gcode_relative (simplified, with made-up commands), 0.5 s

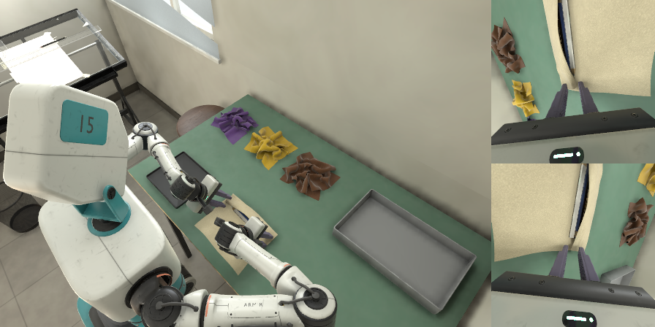R 417 -159 29, 53 1 -85, 85 -1 53, 26. L 421 65 29, 53 0 -85, -85 1 -53, 28. Base. Camera 82 -532 1025, 40 52 -76, 74 -67 -7

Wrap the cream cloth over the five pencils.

T1 G91 G1 X-2.9 Y0.4 Z6.8 A0.1 B1.1 C0.0 S26.0
T2 G91 G1 X-3.3 Y-0.9 Z6.5 A0.1 B1.1 C0.0 S27.9
